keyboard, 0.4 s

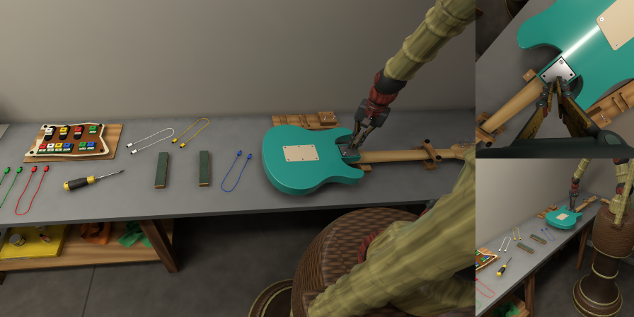R 462 728 660, 0 100 -1, -84 0 55, 7. Base. Camera 832, 2 78 62, 100 -3 0

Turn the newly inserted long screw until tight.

> a3 w5 e51 x7
